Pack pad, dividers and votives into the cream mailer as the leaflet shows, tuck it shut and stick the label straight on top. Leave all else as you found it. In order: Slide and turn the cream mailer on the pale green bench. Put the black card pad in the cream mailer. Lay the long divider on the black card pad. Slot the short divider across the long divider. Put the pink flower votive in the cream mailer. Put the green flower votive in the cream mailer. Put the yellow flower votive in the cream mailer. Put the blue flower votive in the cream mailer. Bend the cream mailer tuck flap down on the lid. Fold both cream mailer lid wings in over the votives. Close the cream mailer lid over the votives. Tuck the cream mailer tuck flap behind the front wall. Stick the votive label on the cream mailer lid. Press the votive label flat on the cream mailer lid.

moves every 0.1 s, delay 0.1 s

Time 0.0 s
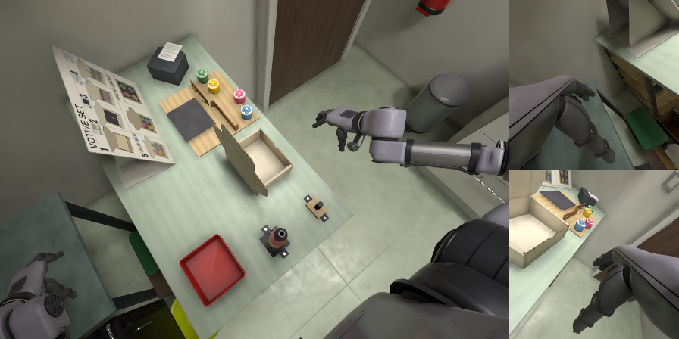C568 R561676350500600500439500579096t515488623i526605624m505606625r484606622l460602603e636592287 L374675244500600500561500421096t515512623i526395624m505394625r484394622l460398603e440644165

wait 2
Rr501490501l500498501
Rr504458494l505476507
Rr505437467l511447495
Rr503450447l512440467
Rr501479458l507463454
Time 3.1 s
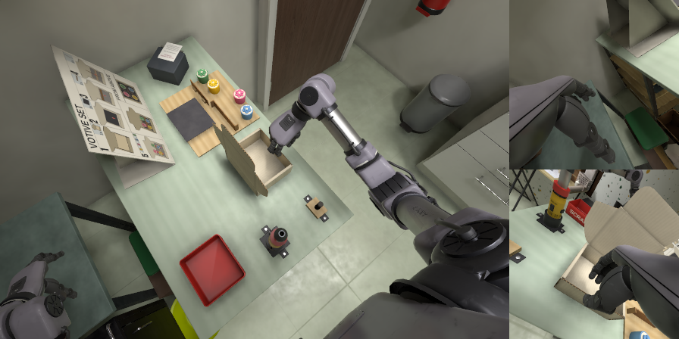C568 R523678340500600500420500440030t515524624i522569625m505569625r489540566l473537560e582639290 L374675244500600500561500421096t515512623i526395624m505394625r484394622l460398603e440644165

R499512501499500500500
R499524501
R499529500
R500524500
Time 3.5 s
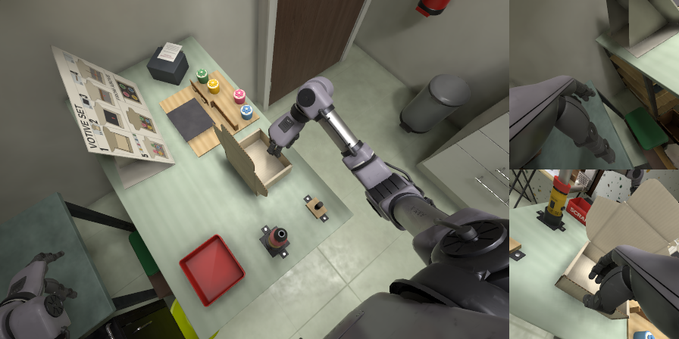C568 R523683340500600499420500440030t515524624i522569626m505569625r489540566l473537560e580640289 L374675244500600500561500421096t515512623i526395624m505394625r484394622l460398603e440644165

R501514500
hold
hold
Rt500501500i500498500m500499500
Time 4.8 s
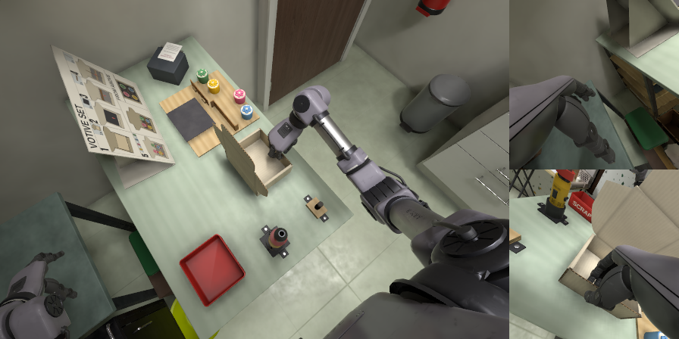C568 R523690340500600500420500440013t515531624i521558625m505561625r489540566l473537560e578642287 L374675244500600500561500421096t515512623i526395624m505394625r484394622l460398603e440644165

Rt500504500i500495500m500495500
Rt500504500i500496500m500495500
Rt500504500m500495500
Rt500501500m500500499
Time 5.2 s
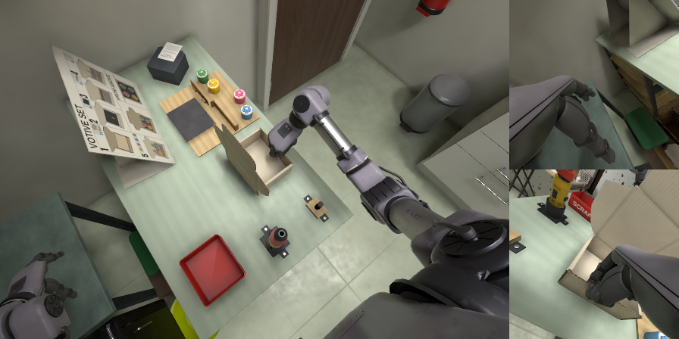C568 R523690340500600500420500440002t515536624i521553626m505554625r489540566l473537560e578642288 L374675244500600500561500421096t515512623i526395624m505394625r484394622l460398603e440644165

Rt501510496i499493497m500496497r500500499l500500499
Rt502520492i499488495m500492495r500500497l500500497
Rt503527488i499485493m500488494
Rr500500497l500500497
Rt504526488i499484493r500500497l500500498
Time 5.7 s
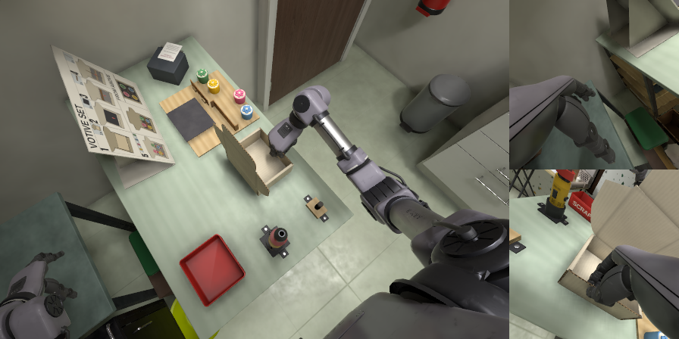C568 R523690340500600500420500440000t514539624i521551625m505552624r489540563l473537557e578642287 L374675244500600500561500421096t515512623i526395624m505394625r484394622l460398603e440644165

Ri499485493l500500498
Rr500500497l500500498
R499500499
R494500494500506500500r500501497l500501498
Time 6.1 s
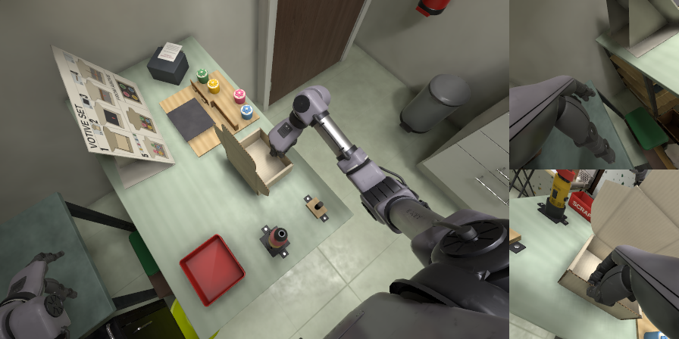C568 R523690340500600500420500440000t514539624i521551625m505551624r489540560l473537554e578642287 L374675244500600500561500421096t515512623i526395624m505394625r484394622l460398603e440644165

R488500488500512500500
R485500485500515500500
R485500485500515500500t505526488r500501498l500501499
R486500486500515500500
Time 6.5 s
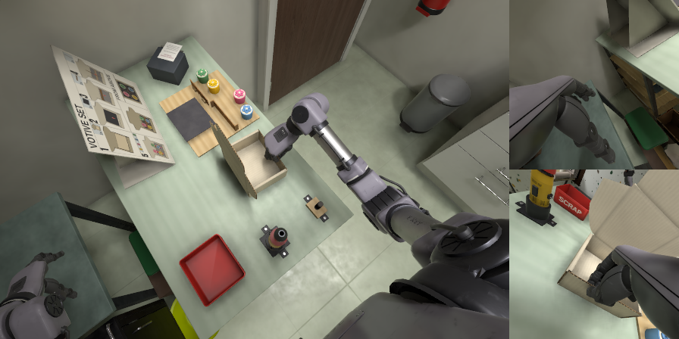C568 R518690335500600499411500454000t514539624i521551625m505552624r488541557l473538552e579644282 L374675244500600500561500421096t515512623i526395624m505394625r484394622l460398603e440644165

R486500485500515500500
R485500485500515500500r500501500l500501499
R485500485500516500500
R485500485500516500500
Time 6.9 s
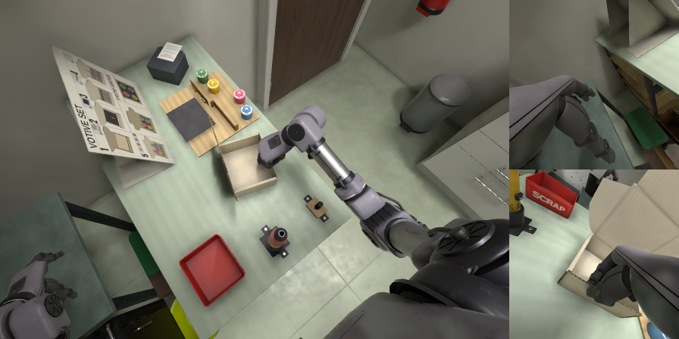C568 R512690329500600499403500474000t514539624i521551625m505552624r488543556l472540551e578648273 L374675244500600500561500421096t515512623i526395624m505394625r484394622l460398603e440644165

R486501484500515500500
R485501484501515500500
R485500485501515500500
R485500485500515500500
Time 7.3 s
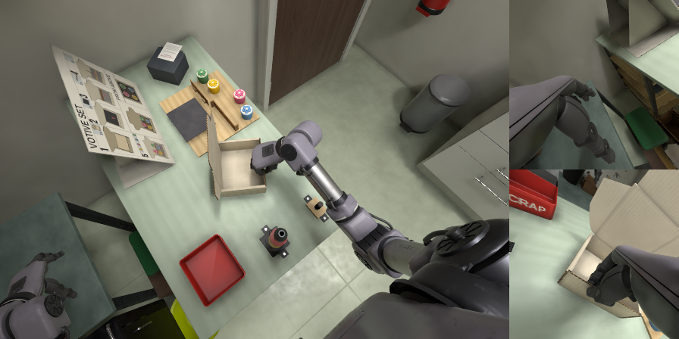C568 R506690323500600500400500497000t514539624i521551625m505552624r488543556l472540551e573651261 L374675244500600500561500421096t515512623i526395624m505394625r484394622l460398603e440644165

R486500486500514500500
R485500485500515500500
R486500486500514500500t504520491i499489495m500492496
R491500491t501507498i500496499m500497499
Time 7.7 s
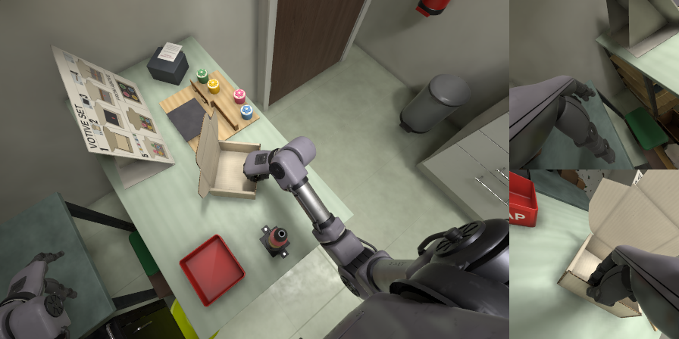C568 R500690317500600499402500518000t514539624i521551625m505552624r488543556l472540551e564653247 L374675244500600500561500421096t515512623i526395624m505394625r484394622l460398603e440644165

R497499497500500499500t500499500i500501500m500501500
R501500501500497499500
R500500501500496500500
R500500500500496500500t500500499i500501500m500501500
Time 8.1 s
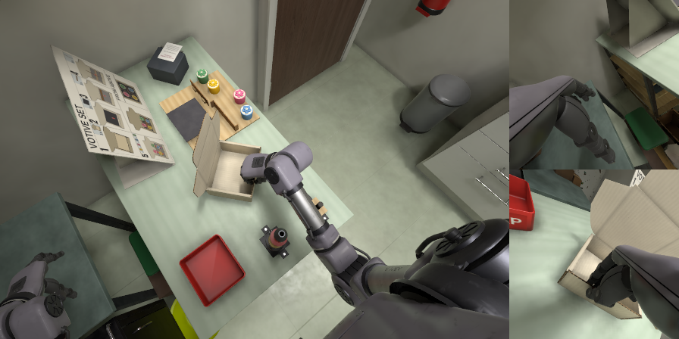C568 R499690315500600499402500520001t514537624i521552626m505553624r488543556l472540551e559653243 L374675244500600500561500421096t515512623i526395624m505394625r484394622l460398603e440644165

R500500500500496500500t500498500i500503500m500503500
R500500500t500493500i501512501m500507500r500499503l500499502
Rt501490500i501513499m500511500r500498506l500498505
Ri501510500m500510501r500497507l501498506
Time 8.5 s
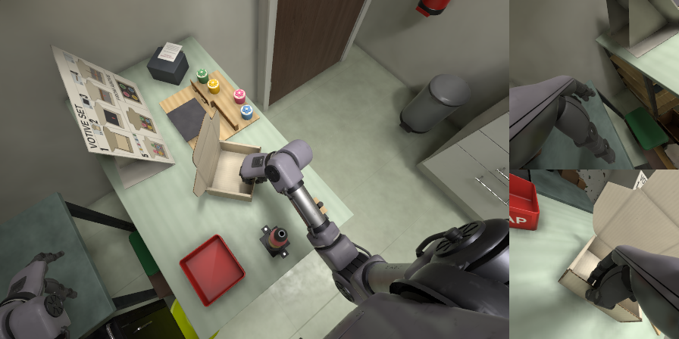C568 R499690315500600499401500515012t514532624i522560626m505558624r488542558l472539552e560653245 L374675244500600500561500421096t515512623i526395624m505394625r484394622l460398603e440644165

Rt500497501r500499505l500499505
R500498500r500500504l500500503
R500489500t500501500l500500502
R500479500r500500502
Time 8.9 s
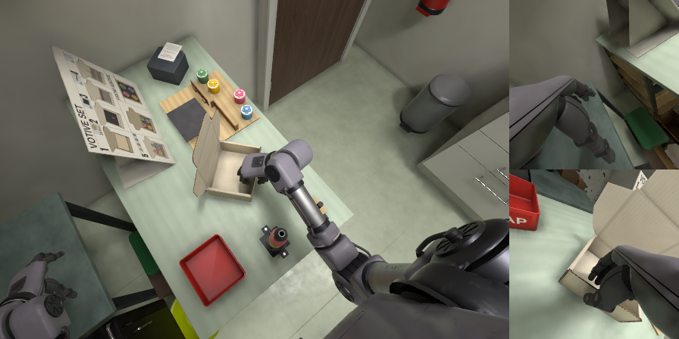C568 R499689315500600499401500515025t515527625i522567626m505566625r489540565l473538558e560653245 L374675244500600500561500421096t515512623i526395624m505394625r484394622l460398603e440644165

R500474501
R502475504t500499500i500501500m500501500
R513484520501501501500t500495500i500504500m500505500
R526494539502502502500t500492500i501508500m500508500
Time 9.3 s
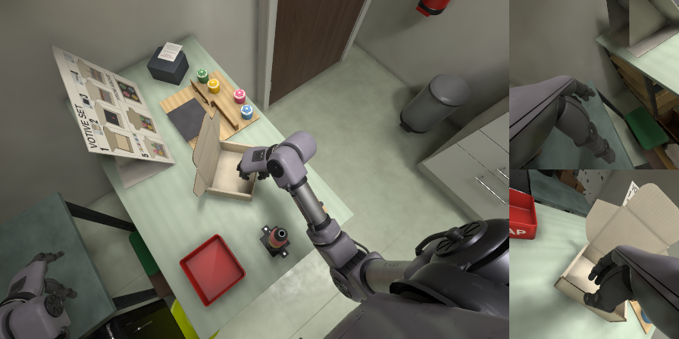C568 R499679316500600500401500516025t515527624i522567626m505567625r489540566l473538559e559653247 L374675244500600500561500421096t515512623i526395624m505394625r484394622l460398603e440644165

R535500550501503502500t500489500i501510500m500510500
R535500550501502503500t500489500i501511500m500511500
R534500550501501503500t500489500i501511500m500511500
R534500549501501503500t500489500i501511500m500511500
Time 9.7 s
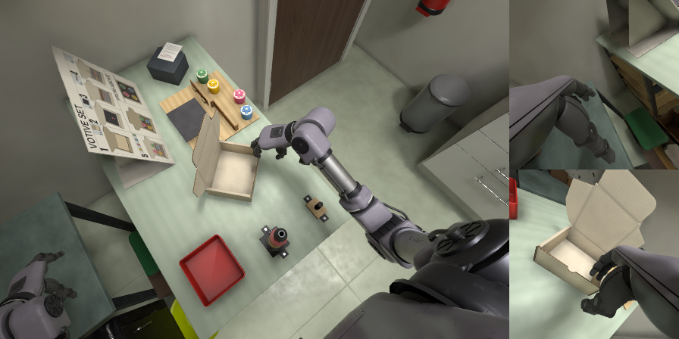C568 R513678336497600502402497518050t515515624i523580626m505580625r489540566l473538559e581649267 L374675244500600500561500421096t515512623i526395624m505394625r484394622l460398603e440644165

R535499549501505503500t500489500i501510500m500511500
R536498549501509504500t500489500i501510500m500511500
R535498547501510504500t500490500i501509500m500509500
R532499542500510504500
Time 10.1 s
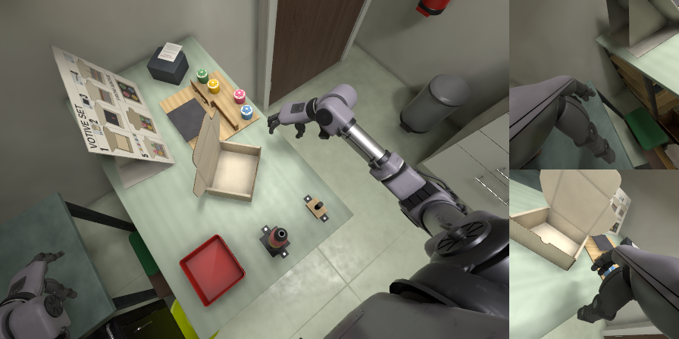C568 R527678357493600503404492526078t515501624i525593626m505594626r489540566l473538559e599637283 L374675244500600500561500421096t515512623i526395624m505394625r484394622l460398603e440644165

R522499528500507503500
R509500511501503501500
R501501501501501500500
hold
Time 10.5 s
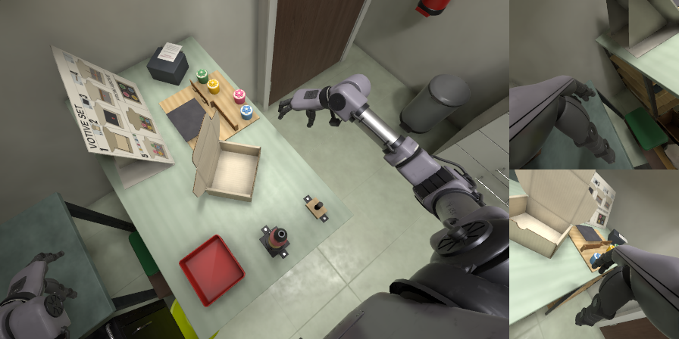C568 R534678367489599504406489534087t515496624i525598626m505597625r489540566l473538559e604630290 L374675244500600500561500421096t515512623i526395624m505394625r484394622l460398603e440644165

R500500500
hold
hold
B499497505
B498491513
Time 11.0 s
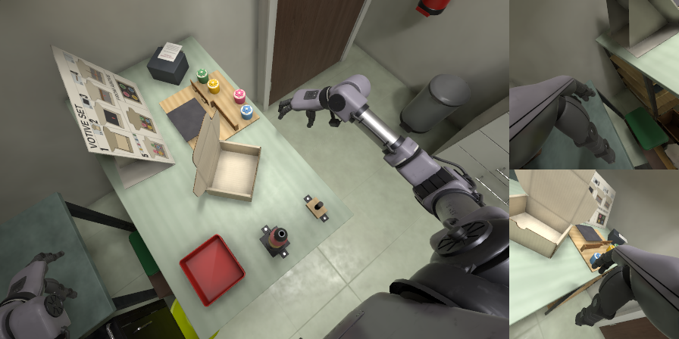C568 R534678367490599504407489534087t515496624i525598626m505597625r489540566l473538559e604630289 L374675244500600500561500421096t515512623i526395624m505394625r484394622l460398603e440644165

B496484523
B495477533
B494471543
B493466551
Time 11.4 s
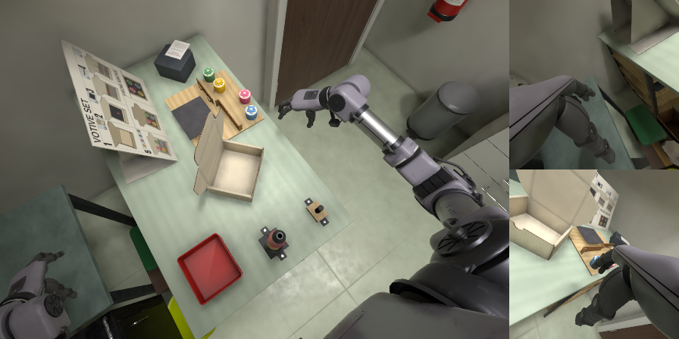C568 R534678366490599504407489534087t515496624i525598626m505597625r489540566l473538559e604630289 L374675244500600500561500421096t515512623i526395624m505394625r484394622l460398603e440644165

B492461558
B492456564
B491452570
B491447577
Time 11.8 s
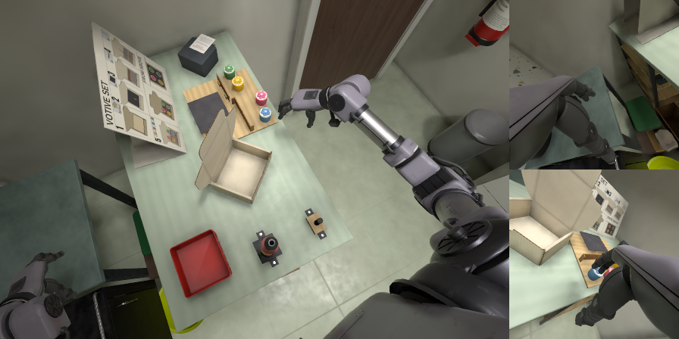C568 R534678366490599504407489534087t515496624i525598626m505597625r489540566l473538559e604630289 L374675244500600500561500421096t515512623i526395624m505394625r484394622l460398603e440644165

B491446579
B491444583
B490443584
B490442585
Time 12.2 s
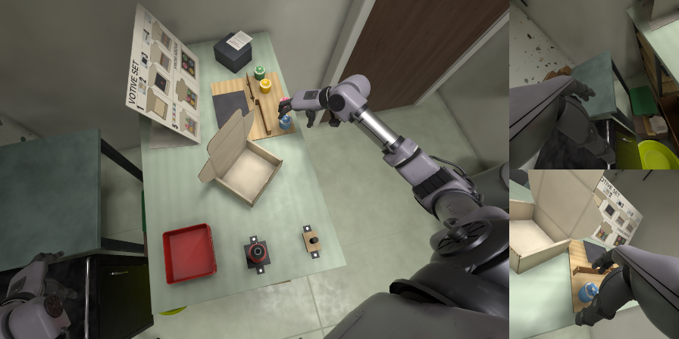C568 R534678366490599504407489534087t515496624i525598626m505597625r489540566l473538559e604630289 L374675244500600500561500421096t515512623i526395624m505394625r484394622l460398603e440644165

B490443584
B491444583
B491446580
B491449575
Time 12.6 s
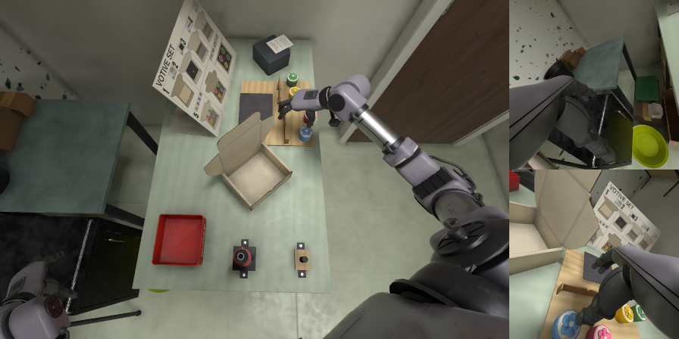C568 R534678366490599504407489534087t515496624i525598626m505597625r489540566l473538559e604630289 L374675244500600500561500421096t515512623i526395624m505394625r484394622l460398603e440644165

B491452571
B492456564
B493462555
B493468548
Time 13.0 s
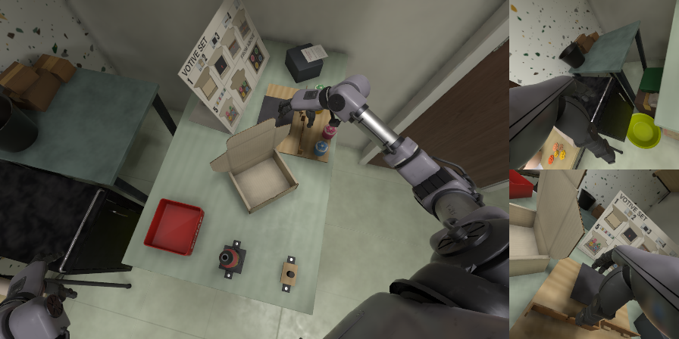C568 R534678366490599504407489534087t515496624i525598626m505597625r489540566l473538559e604630289 L374675244500600500561500421096t515512623i526395624m505394625r484394622l460398603e440644164

B494473541
B495479532
B497485521
B498492511
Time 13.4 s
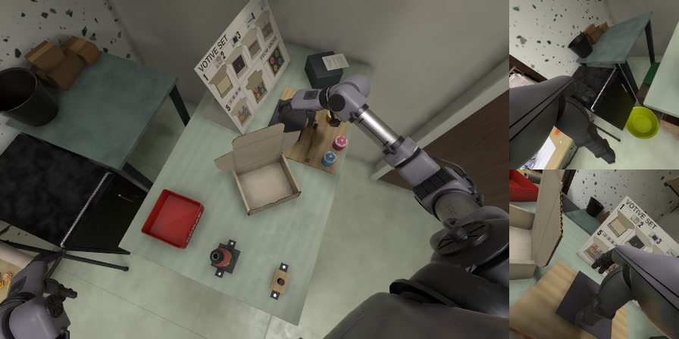C568 R534678366490599504407489534087t515496624i525598626m505597625r489540566l473538559e604630289 L374675244500600500561500421096t515512623i526395624m505394625r484394622l460398603e440644165

hold
hold
hold
hold
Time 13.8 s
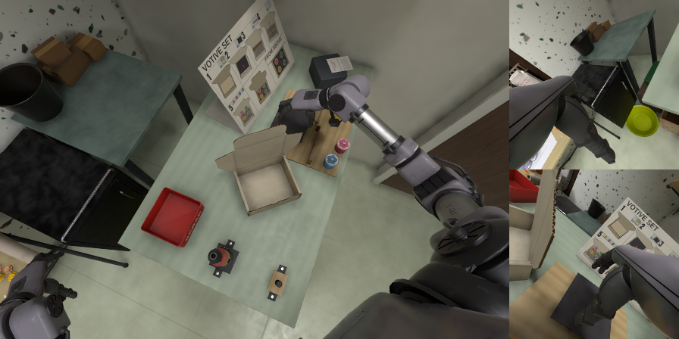C568 R534678366490599504407489534087t515496624i525598626m505597625r489540566l473538559e604630289 L374675244500600500561500421096t515512623i526395624m505394625r484394622l460398603e440644165

hold
hold
hold
R508508511500501501500
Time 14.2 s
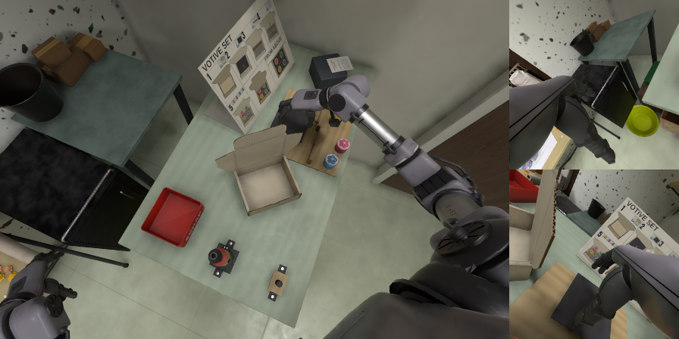C568 R534678366490599504407489534087t515496624i525598626m505597625r489540566l473538559e604630289 L374675244500600500561500421096t515512623i526395624m505394625r484394622l460398603e440644165

R515515522501502501500
R518518526501503502500
R516517524501504502500
R511511515
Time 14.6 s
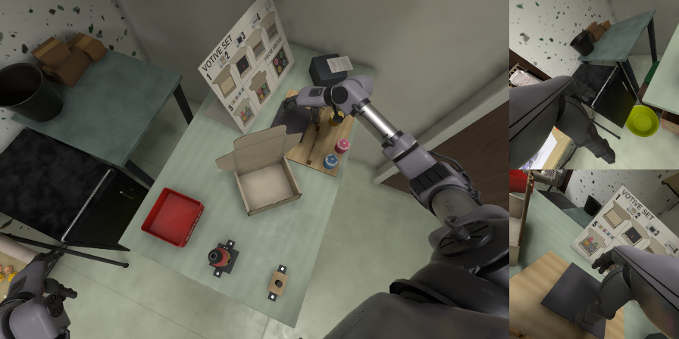C568 R540684375487599505408487537087t515496624i525598626m505597625r489540566l473538559e602629292 L374675244500600500561500421096t515512623i526395624m505394625r484394622l460398603e440644165

R505505506
hold
hold
R500500500
hold
